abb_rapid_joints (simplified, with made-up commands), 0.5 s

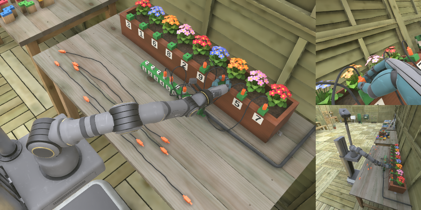R joints 41 67 35 71 -29 -33 61, 743 -152 167, 83 50 -25, 55 -80 22, 6, tips 19 31 103, 19 50 106, 7 49 107. Torso joints 565. Base. Camera 12 -572 1035, 40 45 -79, 75 -66 0
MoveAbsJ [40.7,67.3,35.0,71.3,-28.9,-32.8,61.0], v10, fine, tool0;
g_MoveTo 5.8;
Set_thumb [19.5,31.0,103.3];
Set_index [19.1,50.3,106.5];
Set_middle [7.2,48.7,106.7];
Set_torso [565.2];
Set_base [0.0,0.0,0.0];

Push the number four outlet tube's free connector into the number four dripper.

MoveAbsJ [42.3,65.8,37.5,70.4,-30.7,-24.4,66.0], v20, fine, tool0;
g_MoveTo 0.0;
Set_thumb [16.3,57.3,89.9];
Set_index [15.9,26.1,94.8];
Set_middle [4.5,34.5,99.9];
Set_base [0.0,0.1,0.0];
